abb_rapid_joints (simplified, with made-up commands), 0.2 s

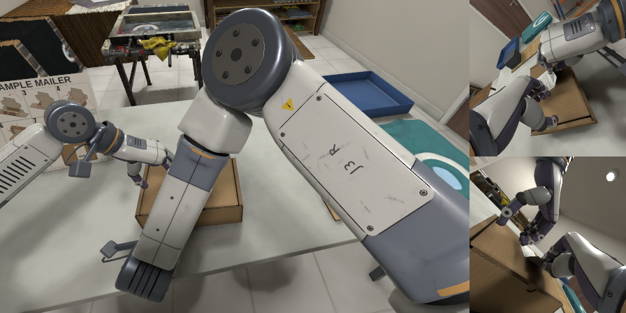R joints 109 -20 -131 113 56 -115 142, 465 8 117, 59 -43 -69, 74 -7 67, 0, tips 15 39 124, 21 49 125, 4 52 126, -12 47 121, -27 49 110. L joints 60 41 -56 103 89 -76 -31, 504 96 108, 0 0 -100, -9 100 0, 46, tips 15 -16 124, 21 -77 125, 4 -77 125, -12 -78 122, -28 -80 109. Torso joints 639. Base. Head -12 46. Camera 128 -16 552, 68 -14 -72, -21 -98 0
T_ROB_R: MoveAbsJ [109.4,-20.3,-131.0,112.7,56.1,-115.2,142.1], v10, fine, tool0;
T_ROB_R: g_MoveTo 0.0;
T_ROB_R: Set_thumb [15.3,39.4,124.4];
T_ROB_R: Set_index [21.4,48.6,125.1];
T_ROB_R: Set_middle [3.5,51.8,125.7];
T_ROB_R: Set_ring [-12.1,46.5,121.2];
T_ROB_R: Set_little [-27.4,48.6,109.6];
T_ROB_L: MoveAbsJ [59.8,40.6,-55.6,103.3,89.4,-75.6,-31.4], v10, fine, tool0;
T_ROB_L: g_MoveTo 46.3;
T_ROB_L: Set_thumb [14.7,-16.0,124.1];
T_ROB_L: Set_index [20.9,-77.5,125.3];
T_ROB_L: Set_middle [4.1,-77.2,125.1];
T_ROB_L: Set_ring [-12.4,-77.9,121.7];
T_ROB_L: Set_little [-27.6,-79.9,109.5];
Set_torso [638.9];
Set_base [0.0,0.0,0.0];
Set_head [-11.9,46.0];

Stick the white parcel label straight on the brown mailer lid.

T_ROB_R: MoveAbsJ [109.3,-20.3,-131.0,112.6,56.2,-115.3,142.1], v10, fine, tool0;
T_ROB_R: Set_thumb [18.6,57.4,117.4];
T_ROB_R: Set_index [20.2,40.2,122.2];
T_ROB_R: Set_middle [4.4,45.3,122.3];
T_ROB_R: Set_little [-27.4,48.6,109.5];
T_ROB_L: MoveAbsJ [58.2,41.0,-56.0,103.5,88.6,-74.4,-32.2], v80, fine, tool0;
T_ROB_L: g_MoveTo 46.8;
T_ROB_L: Set_thumb [14.8,-16.4,124.1];
T_ROB_L: Set_index [20.9,-77.0,125.3];
T_ROB_L: Set_middle [4.2,-77.1,125.1];
T_ROB_L: Set_ring [-12.4,-78.1,121.7];
T_ROB_L: Set_little [-27.5,-80.1,109.4];
